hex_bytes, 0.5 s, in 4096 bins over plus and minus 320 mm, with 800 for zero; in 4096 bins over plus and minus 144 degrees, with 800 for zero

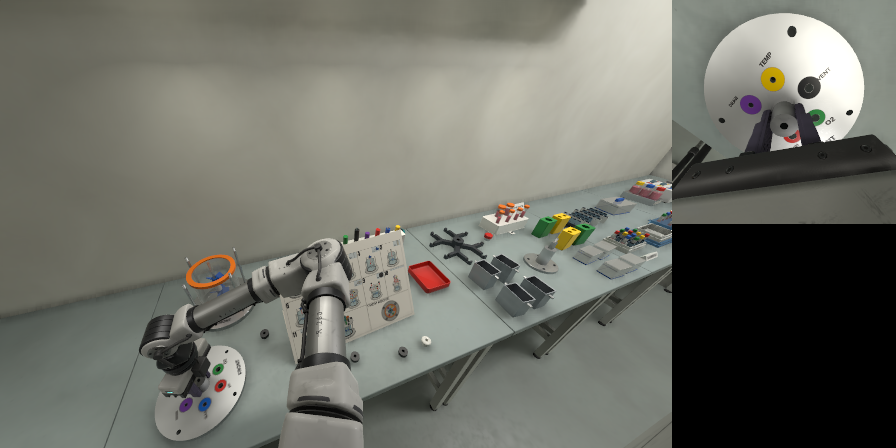R -351 668 251, 0 100 0, 5 0 100, 31. Base. Camera 697, 0 56 83, 100 0 0

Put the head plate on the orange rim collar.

81B86C5AA8047FB858FF8800800800
